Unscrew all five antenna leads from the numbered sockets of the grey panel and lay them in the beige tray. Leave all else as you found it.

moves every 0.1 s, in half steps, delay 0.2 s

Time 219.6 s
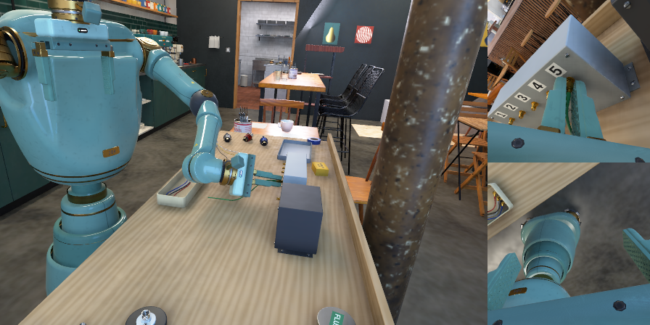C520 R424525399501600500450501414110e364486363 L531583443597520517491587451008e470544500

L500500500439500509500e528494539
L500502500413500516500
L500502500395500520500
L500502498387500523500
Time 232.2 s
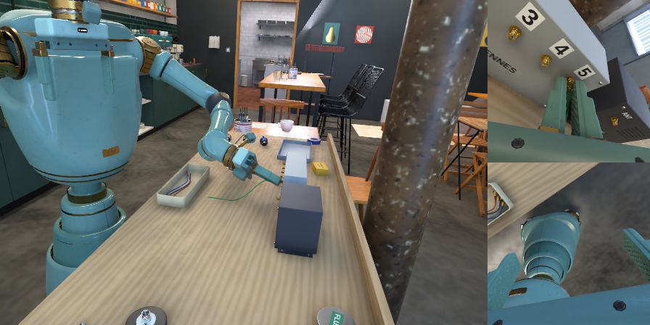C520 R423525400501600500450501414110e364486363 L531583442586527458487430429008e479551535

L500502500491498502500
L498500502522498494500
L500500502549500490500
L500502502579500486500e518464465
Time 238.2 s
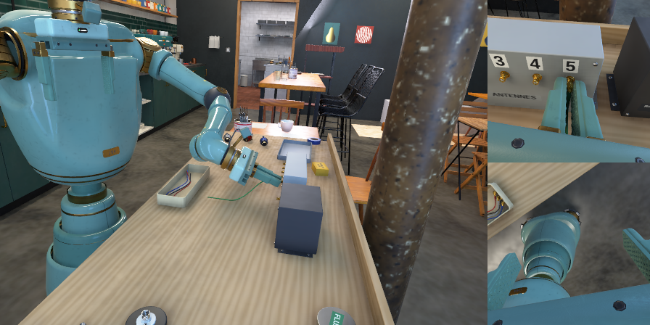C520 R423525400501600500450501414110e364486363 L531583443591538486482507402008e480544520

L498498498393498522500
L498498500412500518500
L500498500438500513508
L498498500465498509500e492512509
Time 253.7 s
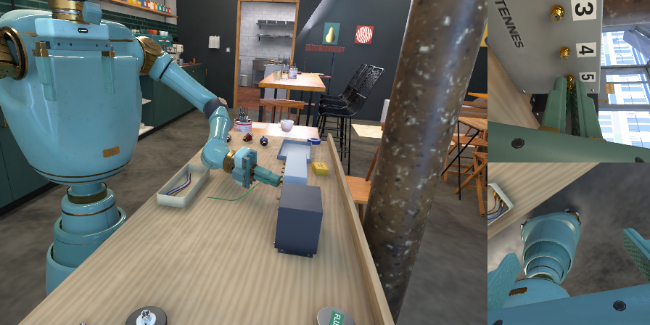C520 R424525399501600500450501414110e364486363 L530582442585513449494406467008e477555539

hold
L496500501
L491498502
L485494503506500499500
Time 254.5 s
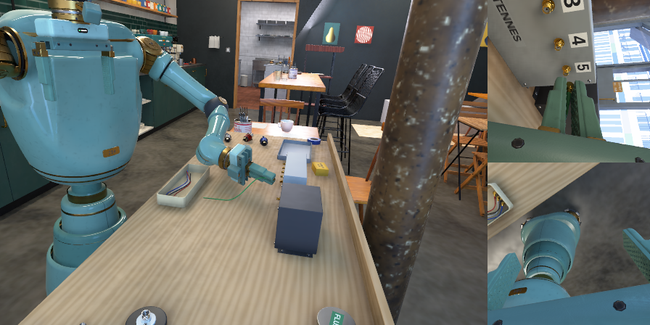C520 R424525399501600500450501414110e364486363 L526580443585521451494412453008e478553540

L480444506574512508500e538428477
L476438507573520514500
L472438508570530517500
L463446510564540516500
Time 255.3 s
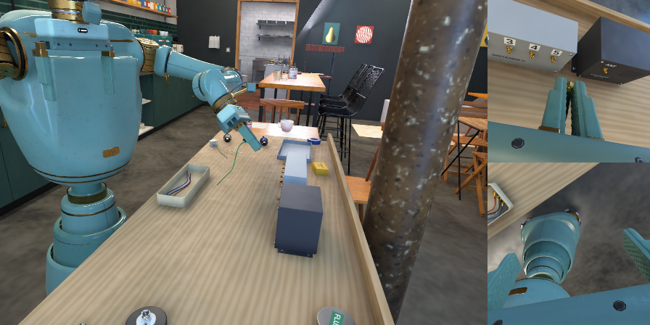C520 R424525399501600500450501414110e364486363 L513560446562570465468482407008e489527536

L422486518530570502500
L413492514522572505500
L404496510515574505500
L402500499511572506500
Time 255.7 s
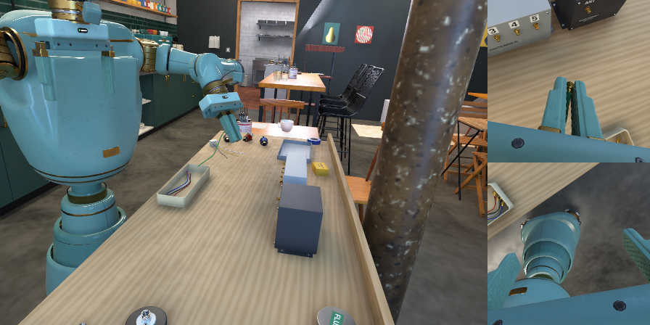C520 R424525399501600500450501414110e364486363 L497557449541581458426502433008e491520541

L401502485507568508500
L405504474504562509500
L412506471504554511500
L424506471502544511500
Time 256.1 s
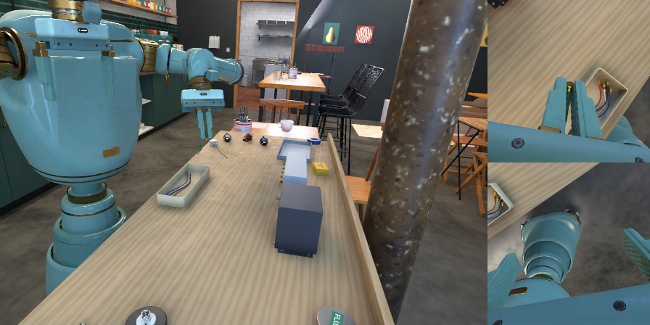C520 R424525399501600500450501414110e364486363 L477557448513585450403502477008e490520544

L438506476500534510500
L456504484500524508500
L473502490501514506500
L487500495
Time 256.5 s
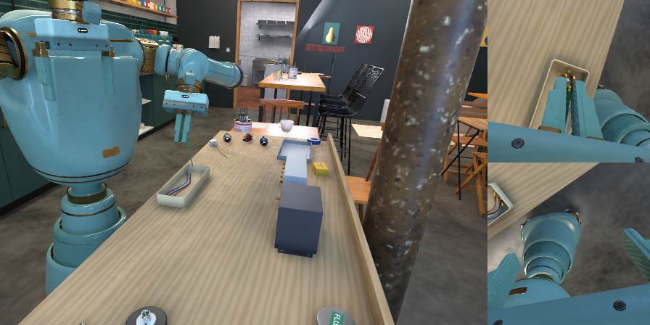C520 R424525399501600500450501414110e364486363 L462559442492586450400495508008e490523537

L494500499500502502500
hold
hold
hold
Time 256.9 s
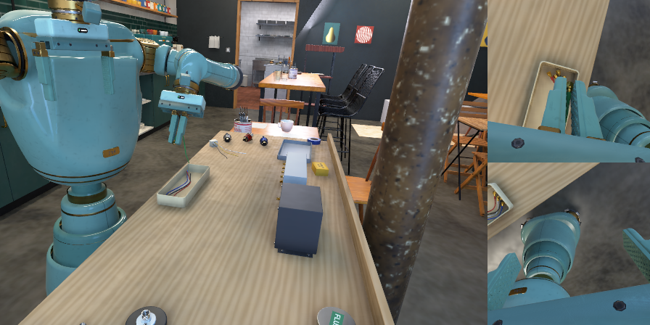C520 R424525399501600500450501414110e364486363 L459559441488586451401493512008e490524535

hold
L500508498
L501520494
L500538490
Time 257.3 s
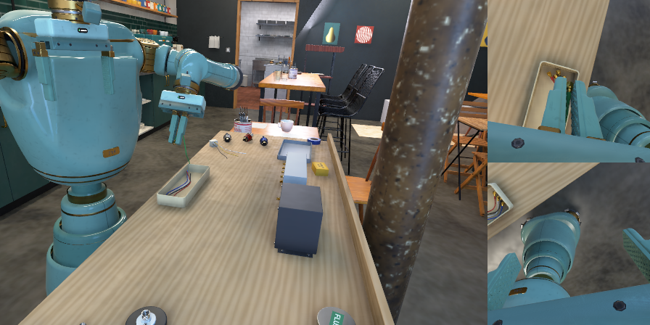C520 R424525399501600500450501414110e364486363 L460559441488586451401493512008e490524535

L501554486500500498500
L501562484
L503562486
L502562490496494499500
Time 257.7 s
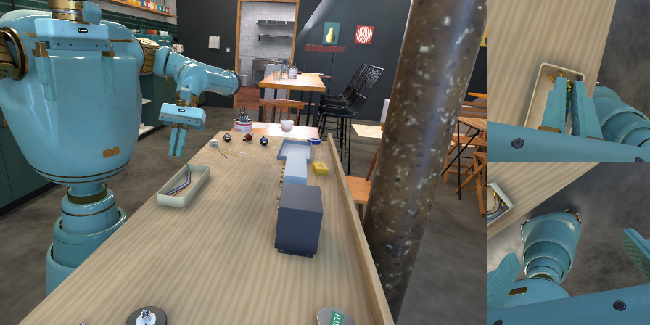C520 R424525399501600500450501414110e364486363 L460569439488587451401493512008e488529534

L504560493492486498500
L501556494491478496500
L501552496489472494500
L498548498487468493500
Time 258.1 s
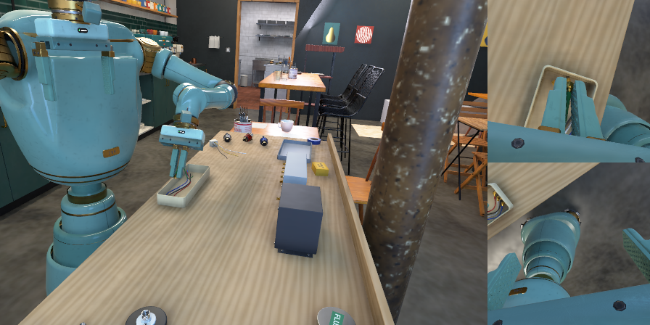C520 R424525399501600500450501414110e364486363 L461582436492585448400494506008e485539533

L498540498487468493500
L498526500491476494500
L498510500495486495508
L500504500
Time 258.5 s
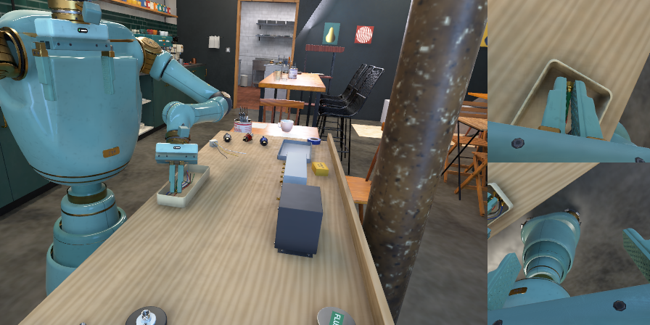C520 R424525399501600500450501414110e364486363 L461592436508581442401499484008e481549535

L500500500498498500500
hold
hold
hold
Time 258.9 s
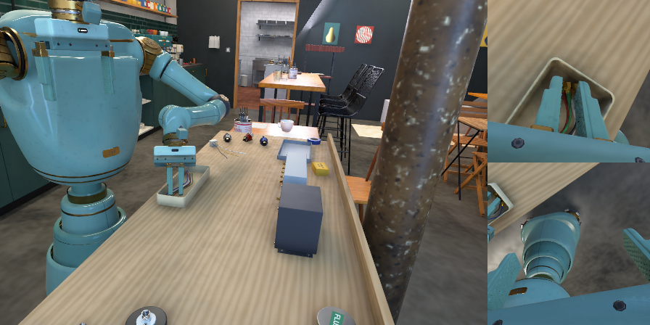C520 R424525399501600500450501414110e364486363 L461593436512580441402500479016e479552536

L500492502
L501480506500500500540
L501456513500500500540e509482504
L503432517502500498540e517470506
L504418521502502500516
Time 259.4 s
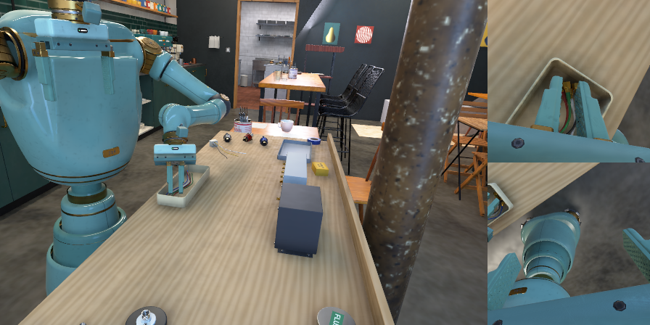C520 R424525399501600500450501414110e364486363 L461591436512580441402500479024e480551536

L507412526502504500500
L509412535504510501500
L510416539506516501500
L512416541508520502500
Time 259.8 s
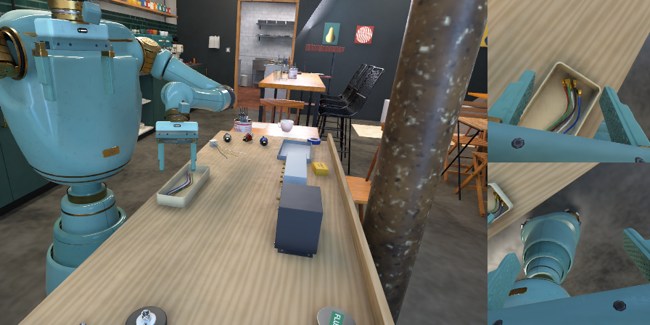C520 R424525399501600500450501414110e364486363 L462575441511580441402500481070e484542538

L512416541508522500500
L512416541510522500500
L512420541510522500500
L512420539508522500500
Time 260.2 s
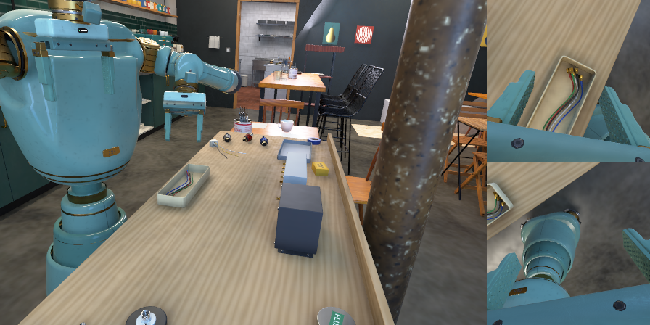C520 R424525399501600500450501414110e364486363 L464555450502583444400501496070e490524547

L510424537508522500500
L508444528506516501500
L506462520504510501500
hold
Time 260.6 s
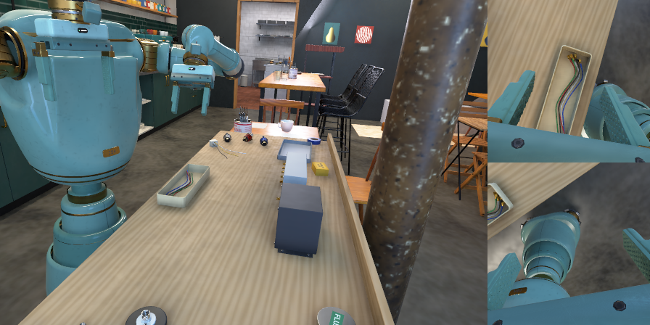C520 R424525399501600500450501414110e364486363 L467538458494586449401501512070e490513552

L500494502
hold
hold
hold
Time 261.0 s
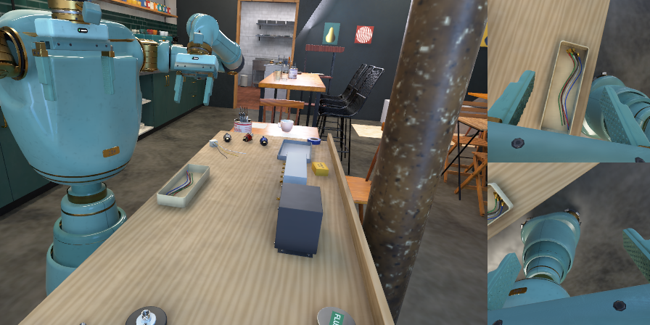C520 R424525399501600500450501414110e364486363 L467535460493587450401500515070e490511553

hold
hold
hold
hold
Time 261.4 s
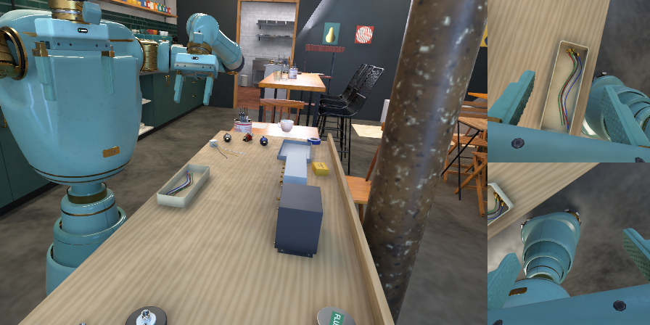C520 R424525399501600500450501414110e364486363 L467535460493587451401500515070e490511553

hold
hold
hold
hold
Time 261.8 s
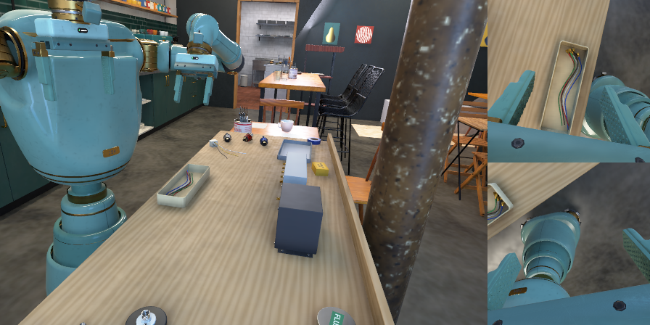C520 R424525399501600500450501414110e364486363 L467535460493587451401500515070e490511553

done
